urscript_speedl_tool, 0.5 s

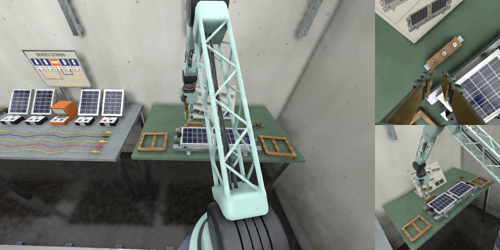R 8 674 893, -1 100 0, 64 0 -76, 24. Base. Camera 1605, 0 64 76, 100 0 0

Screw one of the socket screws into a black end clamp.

speedl(in_tool([0.046, -0.026, 0.032, -0.02, -0.01, 0.33]), a=5)
rq_move(220)
set_base([0.000, 0.000, 0.000])
